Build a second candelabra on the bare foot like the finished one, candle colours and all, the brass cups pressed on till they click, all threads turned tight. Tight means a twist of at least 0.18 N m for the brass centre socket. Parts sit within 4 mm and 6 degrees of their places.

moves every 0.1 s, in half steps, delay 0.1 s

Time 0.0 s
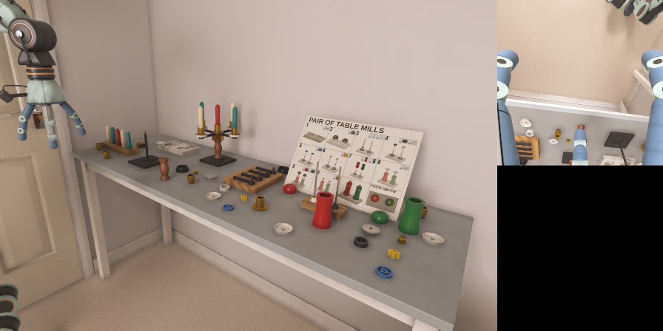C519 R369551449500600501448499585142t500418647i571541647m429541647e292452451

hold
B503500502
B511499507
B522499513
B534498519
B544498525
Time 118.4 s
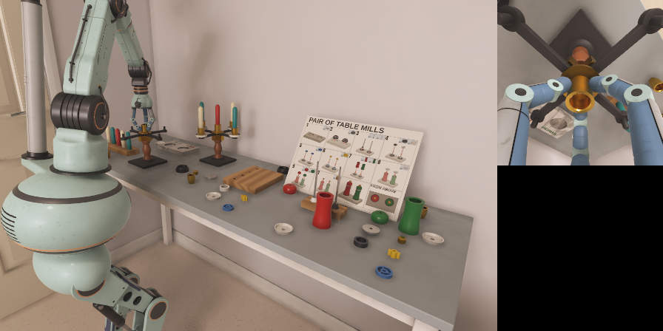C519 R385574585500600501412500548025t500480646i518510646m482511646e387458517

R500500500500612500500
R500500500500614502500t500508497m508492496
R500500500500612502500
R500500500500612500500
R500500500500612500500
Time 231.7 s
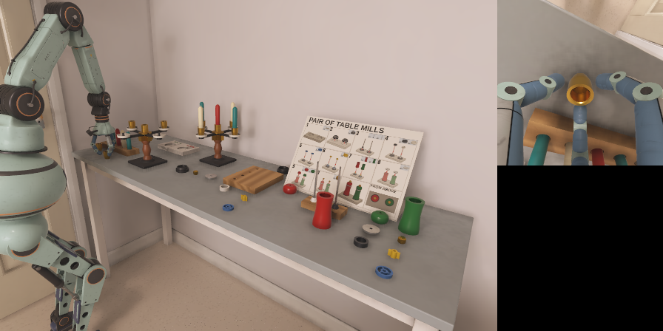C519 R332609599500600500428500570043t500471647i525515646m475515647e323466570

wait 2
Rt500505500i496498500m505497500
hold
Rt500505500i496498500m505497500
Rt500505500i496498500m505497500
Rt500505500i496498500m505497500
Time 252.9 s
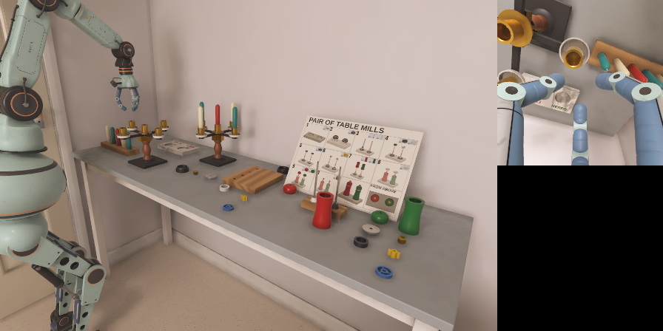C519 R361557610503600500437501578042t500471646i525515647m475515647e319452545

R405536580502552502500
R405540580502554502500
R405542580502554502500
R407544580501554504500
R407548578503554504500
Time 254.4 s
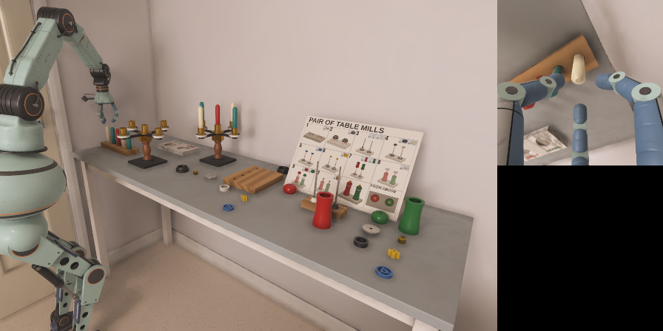C519 R313580650500600500515500599042t500471646i525515647m475515647e311469579

R501532496t500509497i488493495m512493495
R501544496t500503500i496498499m504498499
R500546498t500509497i489493495m511493495
R500538498t500500501i500500501m500500501
R500524500t500507498i491495497m509495497
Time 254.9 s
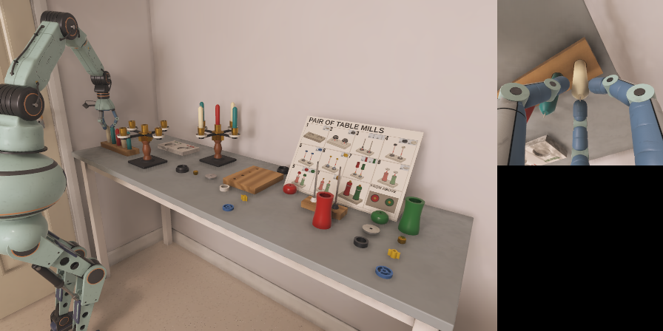C519 R313590649500600500515500599022t500479644i515509643m485509643e311472582

R498512500t500495503i507504504m493504504
Rt500495502m493504503
Rt500494502i509505503m491505503
Ri504502501m496502501
Rt500499500
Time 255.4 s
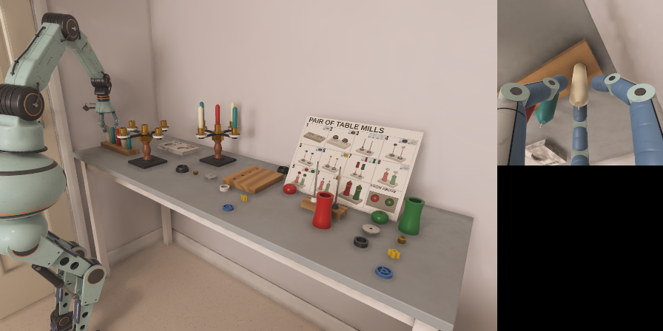C519 R313592649500600500515500599034t500475647i521512647m479512646e311474583

hold
Rt500501500
hold
hold
hold
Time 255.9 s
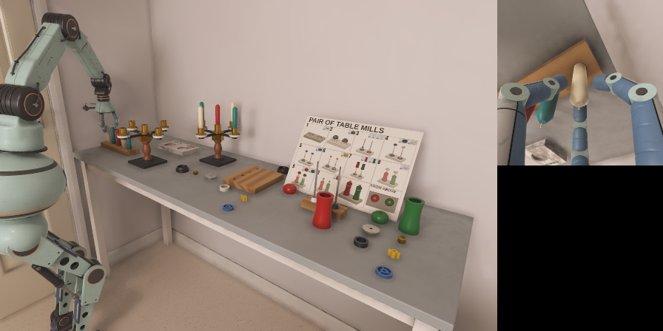C519 R313592649500600500515500599035t500475647i522513647m478513647e311474583

hold
hold
hold
hold
hold
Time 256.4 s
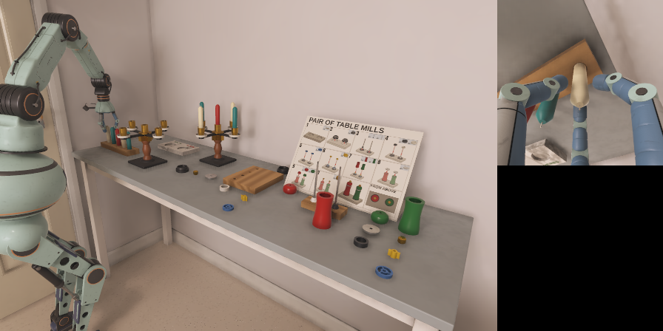C519 R313592649500600500515500599034t500475647i522513647m478513647e311474583

hold
Rt500505500i496498500m504498500
hold
Rt500505500i495497500m504498500
Rt500505500i495497500m504498500
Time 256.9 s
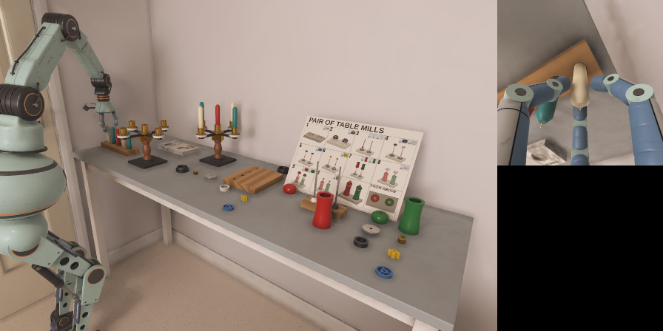C519 R313592649500600500515500599028t500479647i520511647m480511647e311474583

Rt500505500i495497500m504498500
Rt500505500i495497500m504497500
Rt500505500i495497500m504497500
Rt500502498i496498498m503498498
Rt500506496i492495495m508495495
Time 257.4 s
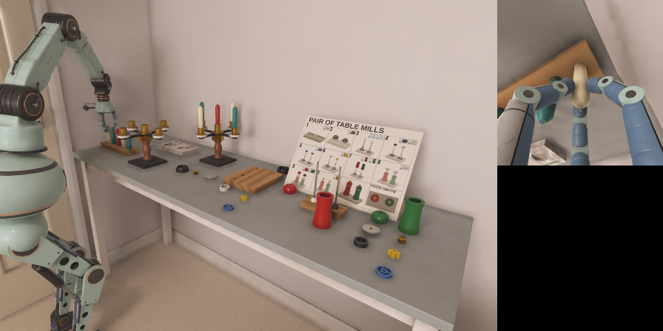C519 R313592649500600500515500599018t500485648i515508648m484509648e311474583

Rt500510494i487492491m513493492
R502494500t500511495i486492492m514493493
R502480500i487493493
R500466500
R498456500
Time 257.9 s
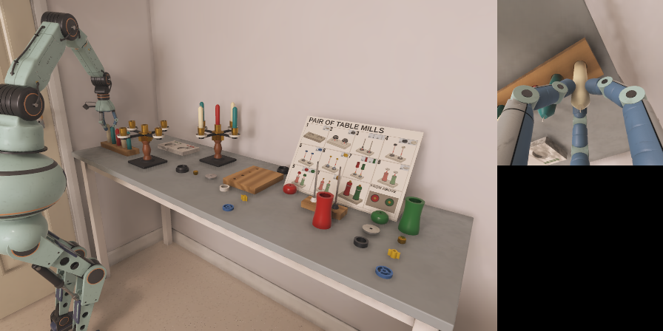C519 R313589649500600500515500599016t500485646i513508646m485508646e311473583

R500440500
R502416500
R505396495
R515386480
R528394457
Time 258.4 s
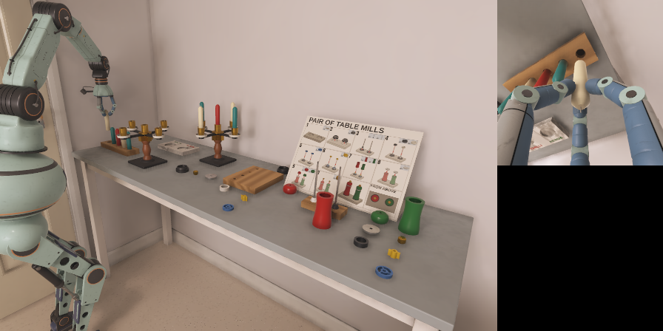C519 R314568648500600500515500599016t500485646i513508646m485508646e310465574

R545416433
R558440415
R565462404498502500500
R570474396
R571478394
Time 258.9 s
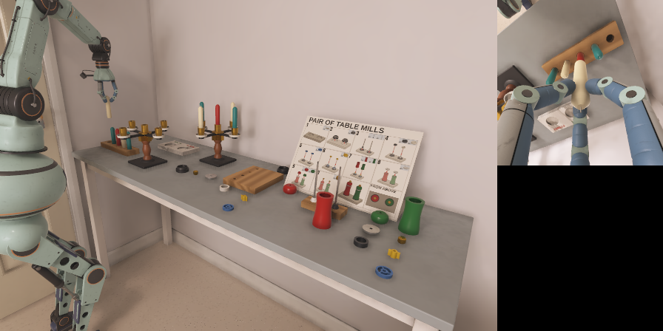C519 R328550627500600501516499599016t500485646i513508646m485508646e312454552

R573480393
R571480392
R573482393
R575486393
R577490393
